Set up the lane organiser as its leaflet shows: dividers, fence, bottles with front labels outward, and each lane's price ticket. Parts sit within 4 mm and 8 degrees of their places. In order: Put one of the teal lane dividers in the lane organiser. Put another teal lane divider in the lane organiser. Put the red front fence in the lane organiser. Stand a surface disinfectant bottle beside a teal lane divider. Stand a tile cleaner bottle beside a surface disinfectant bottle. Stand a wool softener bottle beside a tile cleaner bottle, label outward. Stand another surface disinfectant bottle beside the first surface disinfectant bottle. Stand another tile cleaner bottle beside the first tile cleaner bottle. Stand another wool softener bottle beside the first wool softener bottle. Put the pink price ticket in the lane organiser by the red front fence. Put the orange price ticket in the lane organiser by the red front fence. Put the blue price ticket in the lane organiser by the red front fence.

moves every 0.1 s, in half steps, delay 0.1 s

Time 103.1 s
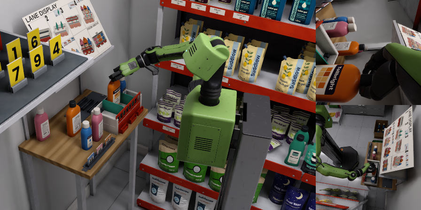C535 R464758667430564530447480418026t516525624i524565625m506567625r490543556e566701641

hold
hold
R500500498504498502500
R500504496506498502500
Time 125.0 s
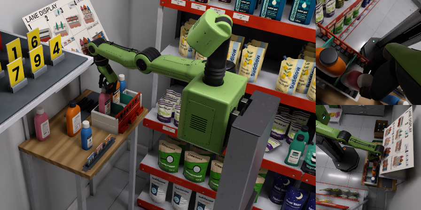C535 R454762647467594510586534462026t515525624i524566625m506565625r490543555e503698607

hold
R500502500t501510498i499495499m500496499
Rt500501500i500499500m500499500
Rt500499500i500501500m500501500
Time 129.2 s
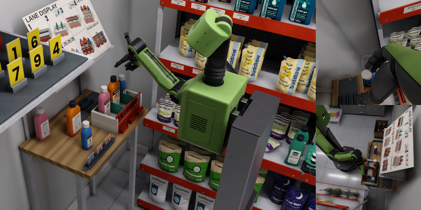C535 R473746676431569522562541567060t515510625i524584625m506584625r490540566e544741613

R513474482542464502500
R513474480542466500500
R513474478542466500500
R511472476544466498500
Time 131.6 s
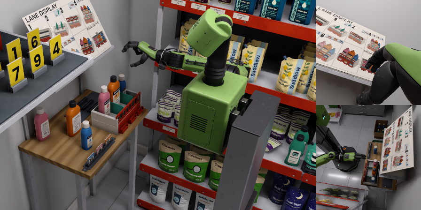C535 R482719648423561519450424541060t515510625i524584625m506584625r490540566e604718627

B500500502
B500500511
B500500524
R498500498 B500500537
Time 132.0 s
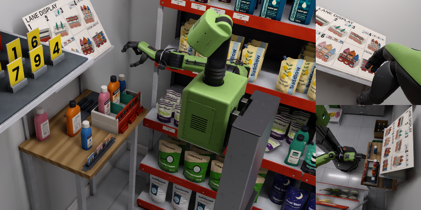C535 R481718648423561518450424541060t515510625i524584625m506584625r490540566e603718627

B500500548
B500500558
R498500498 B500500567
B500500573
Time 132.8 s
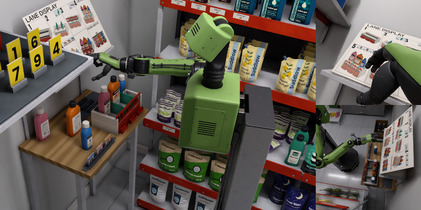C535 R439719609421561491439424521060t515510625i524584625m506584625r490540566e561719633

B500500573
B500500567
B500500559
B500500549
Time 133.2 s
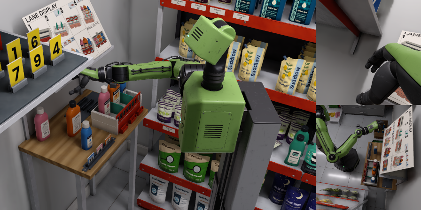C535 R421719580425561474435424507060t515510625i524584625m506584625r490540566e535719629

B500500537
B500500525
B500500512
R500498502
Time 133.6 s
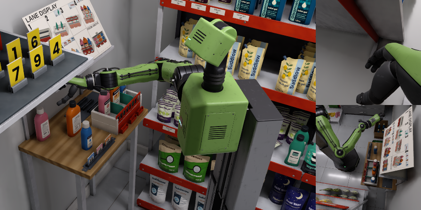C535 R414719563428561466435424500060t515510625i524584625m506584625r490540566e521719625

hold
hold
hold
hold
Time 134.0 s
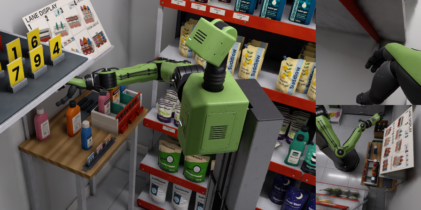C535 R413718562429561465435424499060t515510625i524584625m506584625r490540566e521718625

R504518502506494498500
R508540508512486494500
R511560516516478491500
R517570521516474489500
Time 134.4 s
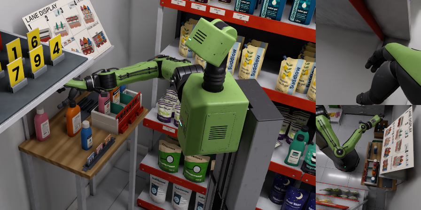C535 R414724563433565464433426491060t515510625i524584625m506584625r490540566e522716626

R523578527517472487500
R529582531515470485500
R535578537511470482500
R538574541509474480500
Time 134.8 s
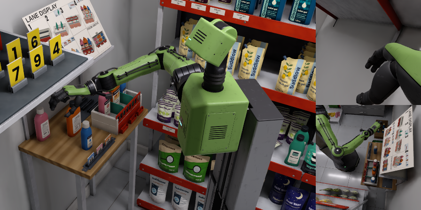C535 R420741569448575459431435469060t515510625i524584625m506584625r490540566e524706630

R536564545507478480500
R532552545505482482500
R525538539505488484500
R519526531502492488500
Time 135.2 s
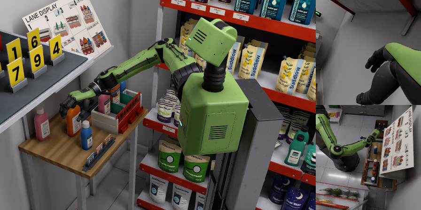C535 R428754578464582456429445456060t515510625i524584625m506584625r490540566e524699632

R509514516502496492500
R504504506
hold
hold
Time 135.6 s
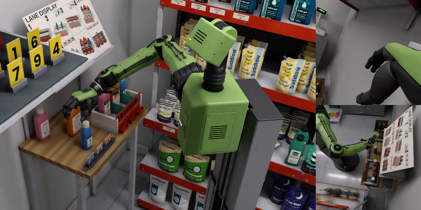C535 R430757581469584456428449453060t515510625i524584625m506584625r490540566e523695632

hold
hold
R500498498
hold
R498498498
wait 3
R505508520502498494500
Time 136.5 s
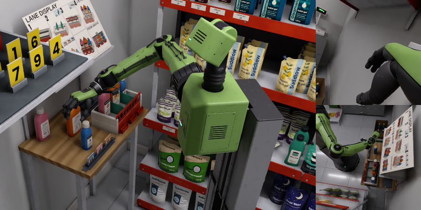C535 R430756581469584456428449453060t515510625i524584625m506584625r490540566e522695632

R508518544507496486500
R513524569511496478500
R517528581515496473500
R521534581517498473500
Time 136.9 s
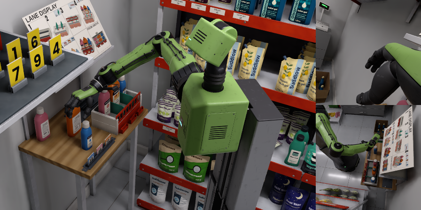C535 R432760589477588459424458450060t515510625i524584625m506584625r490540566e520690632

R521536569517502477500
R516538543515506487500
R509536518514510497500
R504524504
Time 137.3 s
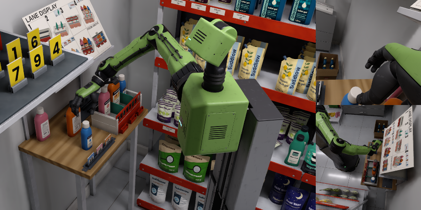C535 R436767604492595469419476447060t515510625i524584625m506584625r490540566e515683631

hold
hold
hold
hold
R502516494506508502500t500506500i500496500m500496500
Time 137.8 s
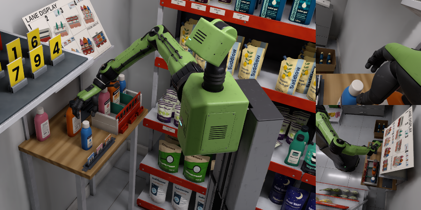C535 R437770605490596473417477449060t515510625i524584625m506584625r490540566e515684631

R502532488512516504500i500495500m500495500
R503538484516522507500t500505500i500495500m500495500
R503534482520524509500t500501500i500499500m500499500
R505528486520522509500t500507499i499497500m500497499r500500499
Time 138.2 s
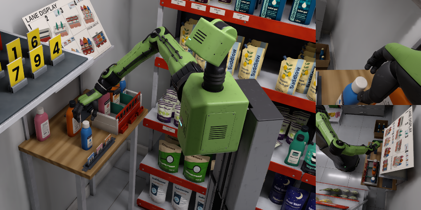C535 R437776603486597481413478456050t515515625i524580625m506579625r490540566e518687632

R504518490516518509500t500502500i500498500m500498500r500499500
R502508496510512506500t500508499i500494499m500495499r500500498
R500504498t500498500i500499500m500500501r500500501
Rt500497500i500501500m500501500
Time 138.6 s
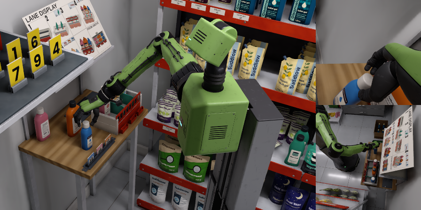C535 R437780601479598494409478465044t515519624i524577625m506577625r490540566e522692633

hold
Rt500504500i500496500m500495500
Rm500495500
Ri500495500m500495500
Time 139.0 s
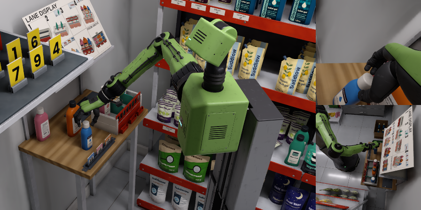C535 R437780601478597495409478465045t515517624i524577625m506577625r490540566e522692633

Rt500504500i500495500m500495500
Ri500495500m500495500
Rt500504500i500495500m500495500
Rt500501500i500495500m500495500
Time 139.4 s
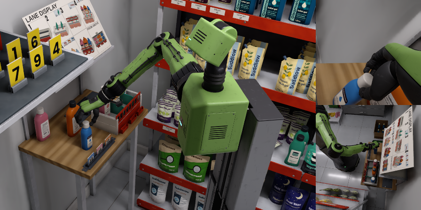C535 R437780602478597495409478465032t515523624i524570625m506569625r490540566e522692633

Rt500499500i500495500m501500500
Rt500504499i500499499m500499499
Rt501512498i499498499m500496498r500500498
R500500500t501515497i499496499m499494498r500500497
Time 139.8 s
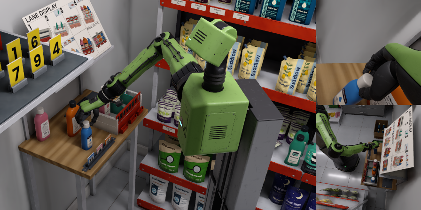C535 R437780601478597495409478465028t515523624i524565625m507567625r490540566e522692633

Rt501513497i499495499r500500497
Ri499493498m500493498r500500497
Rr500500497
Rt500512497r500500497
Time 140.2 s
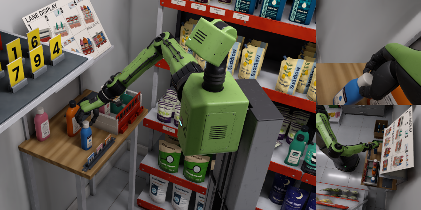C535 R437780602478597495409478465026t516525624i523566625m506566625r490540563e522692633

Rt500513497r500500497
Rt500514497r500501497
Rr500501497
hold
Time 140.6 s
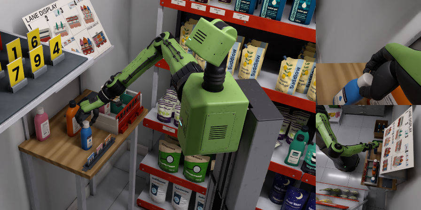C535 R437780602478597495409478465026t515525624i523566625m506566625r490541559e522692633

R498496500496494498500t501515496i499493498m500493497r500501498
R498486500488486492500
R496478504486480487500r500502499
R496472506486476487500t501517495i499493498m499492497
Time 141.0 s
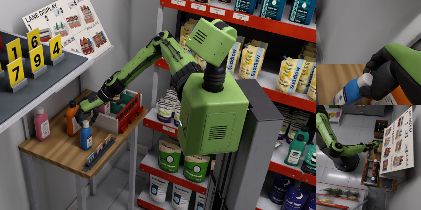C535 R437779601481598490410479462026t515525624i523566625m507566625r490542556e520690632

R500470512490470492500i499492498
R507470520494466498500
R513470529494464504500
R519468535494464508500
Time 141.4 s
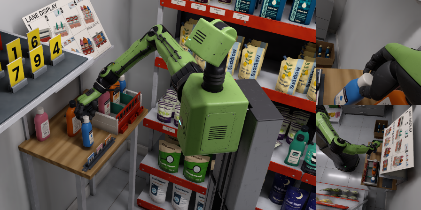C535 R438774604490598480419481445025t515525624i523566625m506566625r490543555e514683631

R525468539492464510500
R530464543489464514500
R538460549487466514500
R546452558487466514500
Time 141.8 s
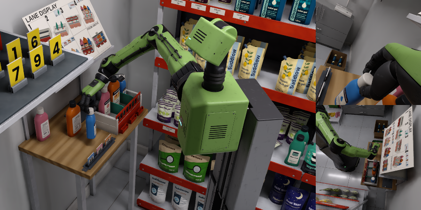C535 R442768611489596474434473429025t515525624i523566625m506566625r490543556e515684631

R554446564488468510500
R557442568492470504500
R559444572496476496500
R557448574500486490500
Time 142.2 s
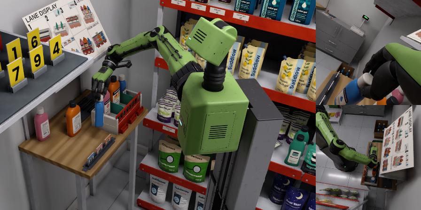C535 R451758623488592463455462419025t515525624i523566625m506566625r490543556e516685631

R557458580503498486500
R557468586505510486500
R555476588509522486500
R551482590510530488500
